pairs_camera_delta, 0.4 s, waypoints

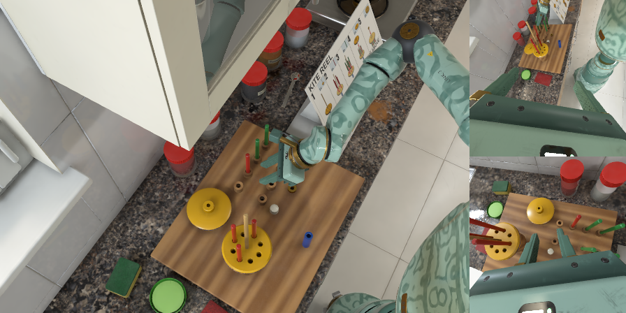R 79 41 1194, -59 33 74, 9 -88 46, 36. L 62 415 700, 6 -35 94, 85 52 14, 110. Camera 1325, -3 -47 -88

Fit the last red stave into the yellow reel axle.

R: position x=-11 y=-61 z=+80 rotation rx=-0.2 ry=+0.4 rz=+0.7 | L: position x=+0 y=+0 z=+0
